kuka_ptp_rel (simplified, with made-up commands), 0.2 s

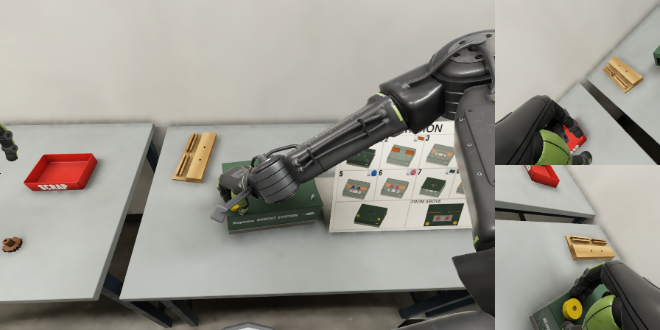R joints 102 29 -126 124 37 -53 93, 413 -47 121, 0 0 -100, 89 45 0, 35, tips 15 22 124, 24 71 125, 6 72 125, -10 40 64, -22 40 58. L joints 110 82 -90 117 91 -71 17, 434 331 334, 0 0 -100, -94 34 0, 11, tips 15 -29 124, 15 -65 126, 6 -44 74, -10 -40 66, -21 -39 59. Torso joints 463. Base. Camera 99 -14 629, 64 -13 -76, -20 -98 0

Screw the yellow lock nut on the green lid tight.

R: PTP_REL {A1 6.53, A2 -0.83, A3 -8.50, A4 -4.61, A5 4.29, A6 23.05, A7 -19.20}
R: GRIP(34.9)
R: SET_ring({ring_x 0.0, ring_y 0.0, ring_z 1.2})
R: SET_little({little_x 0.9, little_y -0.2, little_z 1.0})
L: PTP_REL {A1 0.12, A2 -0.02, A3 0.10, A4 -0.18, A5 0.18, A6 -0.17, A7 -0.15}
L: GRIP(10.4)
SET_torso({t1 -1.5})
